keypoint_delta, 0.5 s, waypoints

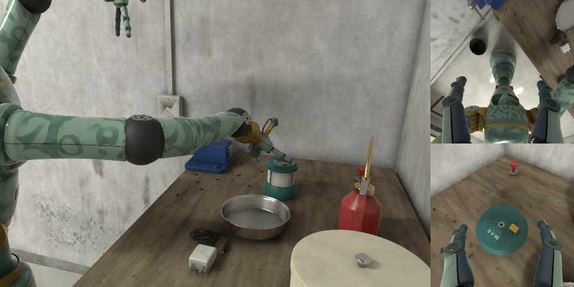R 166 308 828, 68 61 40, 51 0 -86, 83, tips 0 -50 96, 0 49 97. L -219 15 873, 0 100 0, 48 0 -88, 83, tips 0 50 96, 0 -49 97. Camera 416, 0 31 95, 100 -1 0

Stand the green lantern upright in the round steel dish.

R507528504t500500500i500500500 L500500500
